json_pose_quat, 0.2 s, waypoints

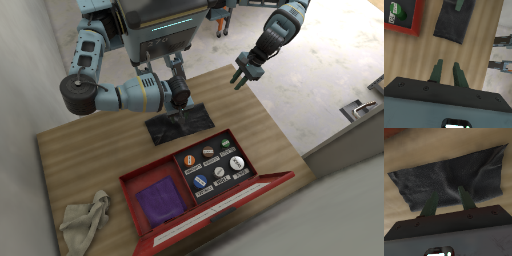R 419 -91 871, 1 1 -100, -9 -100 -1, 50. L 429 162 988, -1 -42 -91, -100 0 1, 26. Base. Camera 838 -279 1690, -38 24 -89, 44 90 5
{"right": {"position": [0.419, -0.091, 0.871], "rotation": [0.004, -0.999, 0.044, -0.004], "gripper": 0.050}, "left": {"position": [0.429, 0.162, 0.988], "rotation": [0.156, 0.691, -0.690, 0.149], "gripper": 0.026}, "base": [0.000, 0.000, 0.000]}

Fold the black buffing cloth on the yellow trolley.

{"right": {"position": [0.419, -0.093, 0.854]}, "left": {"position": [0.429, 0.161, 0.988]}}
